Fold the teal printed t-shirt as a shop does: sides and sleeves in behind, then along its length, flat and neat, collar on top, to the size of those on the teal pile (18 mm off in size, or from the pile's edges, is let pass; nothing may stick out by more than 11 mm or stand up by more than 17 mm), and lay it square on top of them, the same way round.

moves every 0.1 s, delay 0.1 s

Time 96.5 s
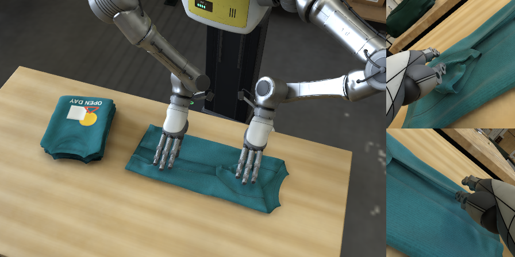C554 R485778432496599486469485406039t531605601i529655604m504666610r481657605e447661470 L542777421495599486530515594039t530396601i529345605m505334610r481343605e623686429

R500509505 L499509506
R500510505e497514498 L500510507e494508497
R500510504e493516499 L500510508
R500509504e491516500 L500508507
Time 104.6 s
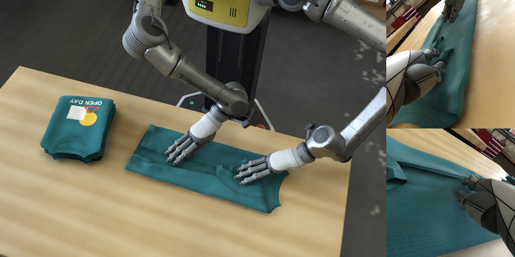C554 R503786432487599490418484445038t531606600i529655604m505666610r481657605e464689466 L559786411484599497597517517038t531394599i528345605m505333609r480343605e653699458

R497501498501497499500t499496504 L500501504500497499500
R495501496501496499500 L499501505500496499500t499503504
R493501494500495500500t499496505 L498502506500495499500m499502502
R492502493500493500500 L497502507500494499500t499504504
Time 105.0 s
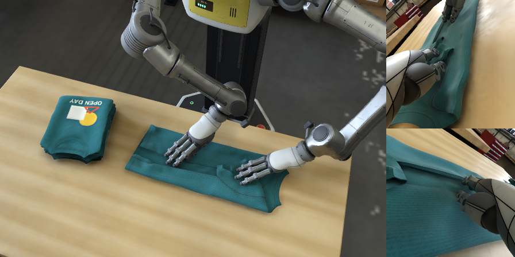C554 R502786430487599490421484441039t531605600i529655604m505666610r481657605e463688466 L559786412483599497596517521038t531394599i528345605m505334609r480343605e653699458

R491503492501492499500t499496505 L496502508500492498500t499504505m499502503
R489503491501491499500t499495506 L494502509500491498500
R488504490501490499500 L493502510500490499500t499505506
R487505490501490499500t498493507 L492503510500490499500m500503503
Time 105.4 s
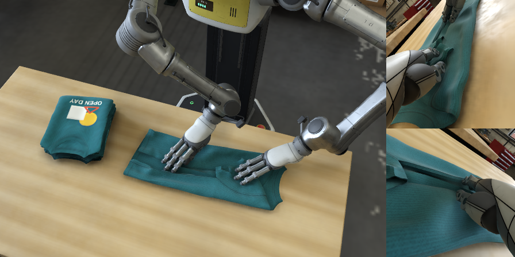C554 R498786426488599488429483432037t531607599i529655604m505666610r481657605e458685466 L557786415484599495593517533038t531394599i528345605m504334610r480343605e653695457

R488504490501490499500t498492509 L492503510500491498500t499505506
R487504489501490499500m499499500 L491503510500491498500
R487505489502490499500t498491511 L491503510501490498500t498506507
R487505490502490499500t497490511 L491503510501490498500
